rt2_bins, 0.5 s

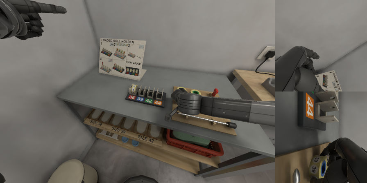R 568 -129 845, 38 -52 -77, 81 58 0, 34, tips 15 13 124, 15 81 126, 6 44 72, -10 41 64, -21 39 58. L 442 361 1267, 100 -5 -8, -5 -100 5, 72, tips 15 12 123, 15 -105 124, 6 -44 75, -10 -40 66, -21 -39 60. Base. Camera 165 22 1266, 71 20 -67, 23 -97 -4

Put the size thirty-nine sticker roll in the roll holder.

0 128 131 149 139 130 125 206 128 134 127 129 123 127 128 128 124 128 128 124 128 128 126 128 128 128 128 128 128 65 128 128 128 128 128 128 128 128 128 128 128 128 128 128 128 128 128 128
